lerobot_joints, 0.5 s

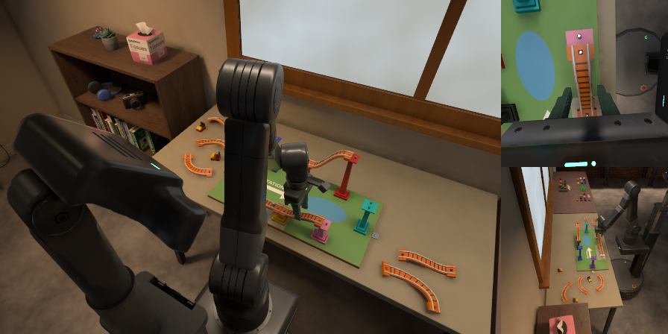R joints -14 24 119 -15 41 116, 388 -22 905, 0 -17 -99, -100 1 -1, 42. Torso joints 437. Base. Camera -217 -216 1706, 61 38 -70, 51 -86 -2
{"j1.pos": -14.0, "j2.pos": 23.8, "j3.pos": 118.6, "j4.pos": -14.9, "j5.pos": 40.7, "j6.pos": 115.9, "grip.pos": 39, "t1.pos": 437.2, "forward.pos": 0.0, "left.pos": 0.0, "turn_left.pos": 0.0}

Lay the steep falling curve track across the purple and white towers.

{"j1.pos": 2.3, "j2.pos": 18.3, "j3.pos": 112.5, "j4.pos": -9.6, "j5.pos": 50.5, "j6.pos": 97.1, "grip.pos": 39, "t1.pos": 437.1, "forward.pos": 0.0, "left.pos": 0.2, "turn_left.pos": 0.0}
